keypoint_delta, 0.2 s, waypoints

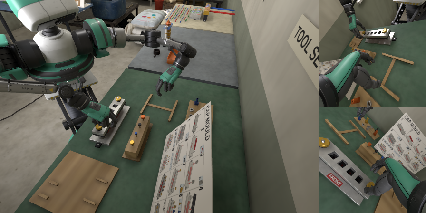R -216 603 504, 0 100 1, 100 0 -4, 56, tips 16 6 125, 24 77 126, 7 77 125, -10 40 66, -22 39 59. L 53 566 708, 0 100 1, 80 -1 60, 63, tips 15 -8 125, 23 -85 126, 6 -86 126, -10 -40 66, -21 -39 59. Base. Camera 702, 3 70 72, 100 -4 0

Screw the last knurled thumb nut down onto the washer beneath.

R513500496517501499486500500t499516499i500500500m500500500r500500499l501501500 L502501500495500497503500502t500500500i501499500m500500500r500500499l500500500 B500500500
